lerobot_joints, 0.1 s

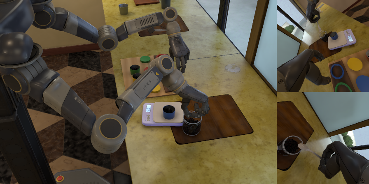R joints 34 66 -78 83 21 -85 40, 612 -230 153, 1 -40 -92, 100 -6 4, 0, tips 18 35 106, 19 55 108, 5 34 96, -10 42 59, -22 40 53. L joints 9 60 -11 42 46 -93 -76, 630 145 122, 0 0 -100, -20 98 0, 65, tips 15 -6 125, 24 -87 125, 7 -87 125, -10 -40 66, -22 -39 59. Torso joints 703. Base. Camera 332 -929 887, 8 77 -63, 99 -14 -5
{"right_j1.pos": 33.7, "right_j2.pos": 66.1, "right_j3.pos": -78.4, "right_j4.pos": 83.3, "right_j5.pos": 21.4, "right_j6.pos": -85.5, "right_j7.pos": 39.9, "right_grip.pos": 0, "right_thumb_x.pos": 18.0, "right_thumb_y.pos": 35.4, "right_thumb_z.pos": 106.2, "right_index_x.pos": 19.1, "right_index_y.pos": 54.5, "right_index_z.pos": 108.3, "right_middle_x.pos": 5.3, "right_middle_y.pos": 34.1, "right_middle_z.pos": 96.4, "right_ring_x.pos": -9.7, "right_ring_y.pos": 41.7, "right_ring_z.pos": 58.6, "right_little_x.pos": -21.5, "right_little_y.pos": 40.4, "right_little_z.pos": 53.0, "left_j1.pos": 9.3, "left_j2.pos": 59.8, "left_j3.pos": -11.0, "left_j4.pos": 41.8, "left_j5.pos": 46.1, "left_j6.pos": -92.6, "left_j7.pos": -75.8, "left_grip.pos": 68, "left_thumb_x.pos": 14.7, "left_thumb_y.pos": -6.5, "left_thumb_z.pos": 124.7, "left_index_x.pos": 23.8, "left_index_y.pos": -86.8, "left_index_z.pos": 125.3, "left_middle_x.pos": 6.7, "left_middle_y.pos": -87.1, "left_middle_z.pos": 125.4, "left_ring_x.pos": -9.9, "left_ring_y.pos": -40.3, "left_ring_z.pos": 65.6, "left_little_x.pos": -21.6, "left_little_y.pos": -39.1, "left_little_z.pos": 59.4, "t1.pos": 702.5, "forward.pos": 0.0, "left.pos": 0.0, "turn_left.pos": 0.0}

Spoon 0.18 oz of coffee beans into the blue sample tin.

{"right_j1.pos": 37.7, "right_j2.pos": 61.1, "right_j3.pos": -77.8, "right_j4.pos": 89.0, "right_j5.pos": 17.1, "right_j6.pos": -87.9, "right_j7.pos": 48.8, "right_grip.pos": 0, "right_thumb_x.pos": 18.4, "right_thumb_y.pos": 39.7, "right_thumb_z.pos": 103.8, "right_index_x.pos": 19.9, "right_index_y.pos": 50.9, "right_index_z.pos": 106.4, "right_middle_x.pos": 5.3, "right_middle_y.pos": 34.2, "right_middle_z.pos": 96.5, "right_ring_x.pos": -9.8, "right_ring_y.pos": 41.9, "right_ring_z.pos": 58.7, "right_little_x.pos": -21.3, "right_little_y.pos": 40.4, "right_little_z.pos": 53.0, "left_j1.pos": 9.3, "left_j2.pos": 59.8, "left_j3.pos": -11.0, "left_j4.pos": 41.8, "left_j5.pos": 46.1, "left_j6.pos": -92.6, "left_j7.pos": -75.8, "left_grip.pos": 68, "left_thumb_x.pos": 14.8, "left_thumb_y.pos": -6.0, "left_thumb_z.pos": 124.8, "left_index_x.pos": 23.7, "left_index_y.pos": -86.9, "left_index_z.pos": 125.2, "left_middle_x.pos": 6.7, "left_middle_y.pos": -87.3, "left_middle_z.pos": 125.4, "left_ring_x.pos": -9.9, "left_ring_y.pos": -40.5, "left_ring_z.pos": 65.2, "left_little_x.pos": -21.5, "left_little_y.pos": -38.7, "left_little_z.pos": 58.9, "t1.pos": 702.6, "forward.pos": -0.1, "left.pos": 0.2, "turn_left.pos": 0.0}
